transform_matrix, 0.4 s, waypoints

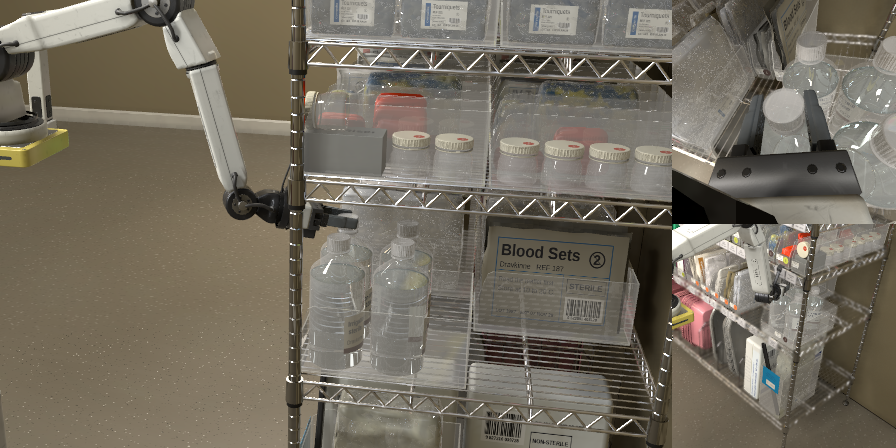R 704 49 225, 91 35 -20, 36 -93 0, 36. Camera 906 -1350 708, -15 93 -33, 99 16 3
matrix: 0.190 0.359 0.914 0.704 0.075 -0.933 0.352 0.049 0.979 0.001 -0.205 0.225; gripper: 0.036

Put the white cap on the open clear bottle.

matrix: 0.206 -0.070 0.976 0.703 -0.012 -0.998 -0.069 0.049 0.979 0.002 -0.206 0.220; gripper: 0.000
